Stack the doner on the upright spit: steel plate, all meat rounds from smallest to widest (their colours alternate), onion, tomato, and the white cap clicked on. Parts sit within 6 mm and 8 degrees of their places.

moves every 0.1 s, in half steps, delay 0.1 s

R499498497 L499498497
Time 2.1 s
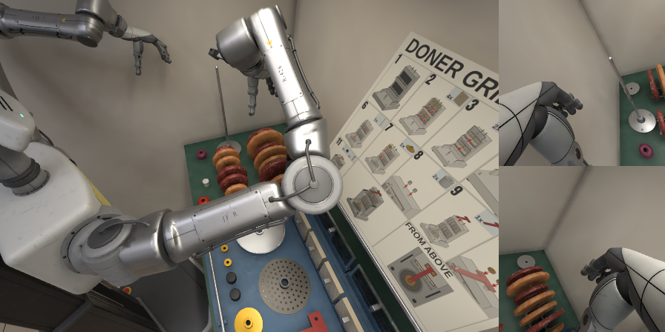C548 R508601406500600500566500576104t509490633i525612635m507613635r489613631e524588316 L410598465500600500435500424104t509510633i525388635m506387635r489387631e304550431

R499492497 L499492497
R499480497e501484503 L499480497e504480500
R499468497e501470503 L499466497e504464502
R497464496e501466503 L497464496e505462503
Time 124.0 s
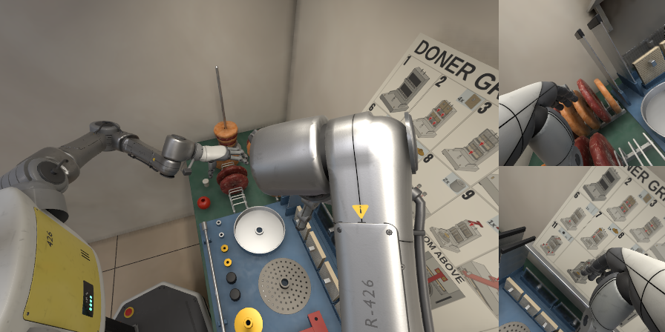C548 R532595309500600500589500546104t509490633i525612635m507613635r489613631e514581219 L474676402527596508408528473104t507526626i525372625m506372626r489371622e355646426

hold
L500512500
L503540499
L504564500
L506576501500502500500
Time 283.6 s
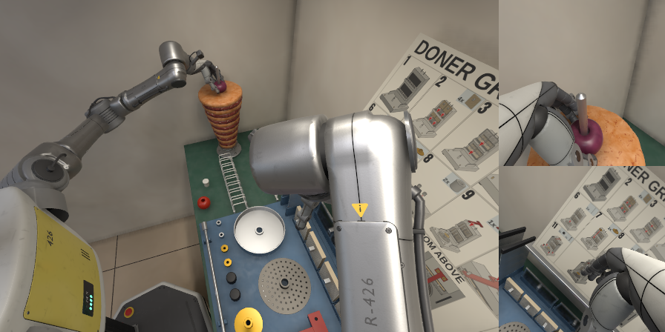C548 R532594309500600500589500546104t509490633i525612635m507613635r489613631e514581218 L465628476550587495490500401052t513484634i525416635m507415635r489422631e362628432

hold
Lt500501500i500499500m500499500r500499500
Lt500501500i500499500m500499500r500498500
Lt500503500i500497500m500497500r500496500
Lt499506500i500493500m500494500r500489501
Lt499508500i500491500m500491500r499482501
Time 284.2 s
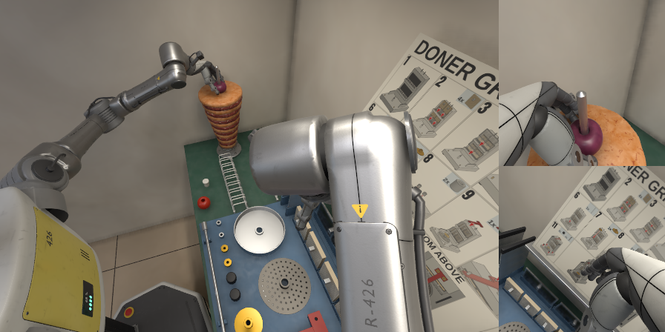C548 R532595309500600500589500546104t509490633i525612635m507613635r489613631e514581218 L465628476549587495490500401057t513486634i525414636m507413636r489421630e361628432

Lr499480500
Li499496500r499481499
Lt500501500r499487499
hold
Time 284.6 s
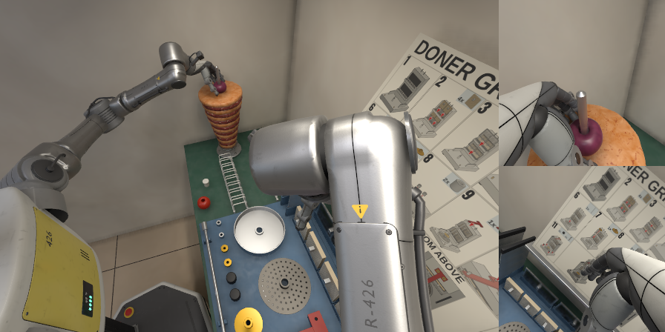C548 R532594309500600500589500546104t509490633i525612635m507613635r489613631e514581218 L465628476549587495490501401073t511494634i525405636m507404636r489401631e361628432

Lr499497500
Lr499500501
Lr499503501
L499498497500502500500r499504501
Lr499506501
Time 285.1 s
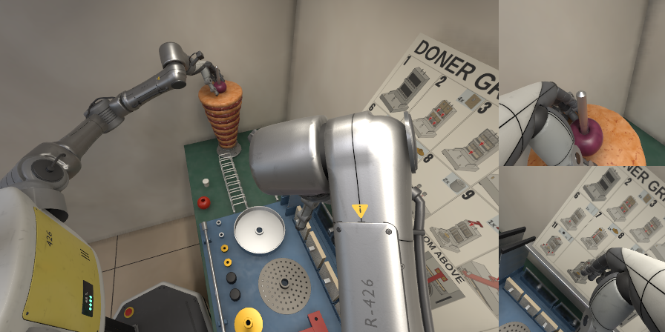C548 R532594309500600500589500546104t509490633i525612635m507613635r489613631e514581218 L465628476549587495490501401073t511494634i525404636m507404636r489396631e361628432

L499498497500500500500r499507501
Lr500507501
L485490498r500507500
L459476500r500507500
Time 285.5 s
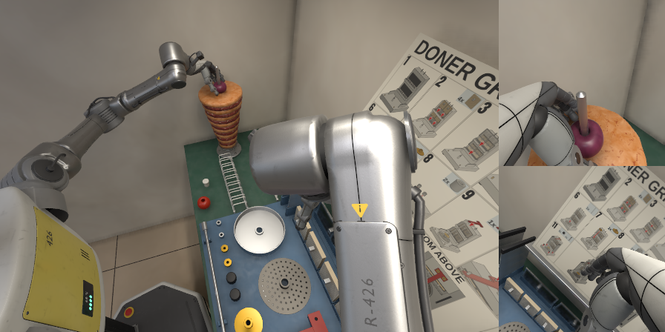C548 R532595309500600500589500546104t509490633i525612635m507613635r489613631e514581218 L465628476549587496489501401073t511494634i525404636m507404636r488401631e361628432

L439462487500502500500t500502500i500498500m500498500r500501500
L432458462500506500500r500497500
L441468433497510501500
L462486408496516503500
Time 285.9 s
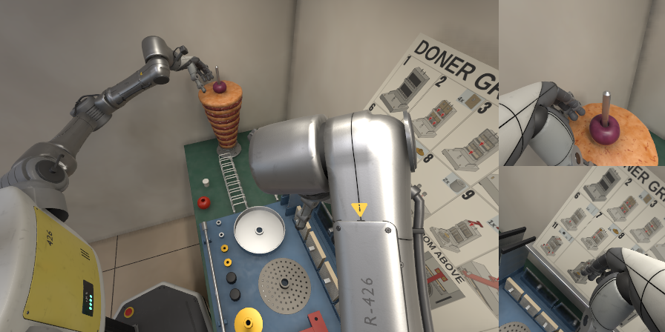C548 R532594309500600500589500546104t509490633i525612635m507613635r489613631e514581218 L452621472549587494487501401076t511495634i525403636m507403636r488403631e351625432

L476504395496520503500
L484520393496524503500
L488536397496528503500
L493554405495530502500
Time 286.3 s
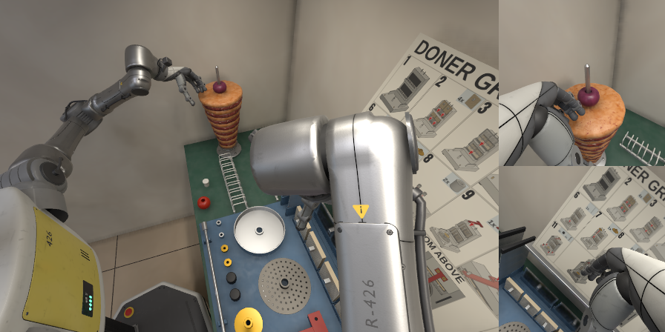C548 R532595309500600500589500546104t509490633i525612635m507613635r489613631e514581218 L447623450546587485472499404077t511496634i525403636m507402636r488402631e342627429

L501570416494532499500
L509582430495534497500
L514592441496536498500
L517600452496534498500
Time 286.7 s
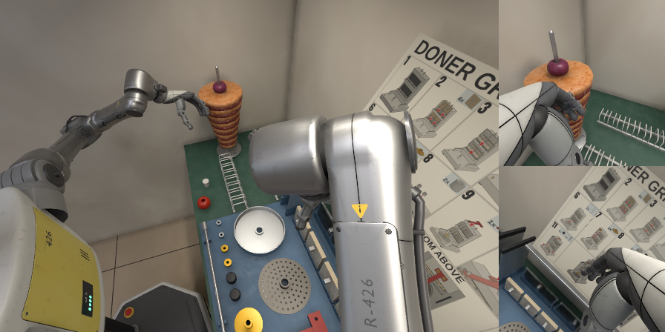C548 R532594309500600500589500546104t509490633i525612635m507613635r489613631e514581219 L448640433542586472450497413077t511496634i525402636m507402636r488402631e337639424

L514600458496532495500
L509600459496530495500
L502600455497530496500
L495598451498528495500
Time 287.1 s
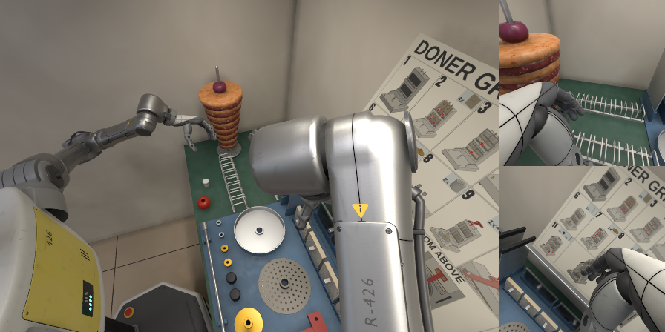C548 R532595309500600500589500546104t509490633i525612635m507613635r489613631e514581219 L450662423536585461430496428077t511496634i525402636m507402636r488402631e333653416

L486594447498526495500
L479592443498526495500
L474588440500524496500
L469586440500522496500
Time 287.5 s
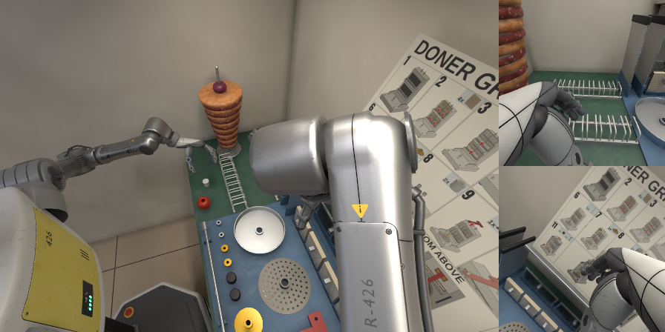C548 R532594309500600500589500546104t509490633i525612635m507613635r489613631e514581219 L447683411530583453417498444077t511496634i525402636m507402636r488402631e326662407

L467576443500520496500
L468562450499516497500
L475540466499510497500
L488516484
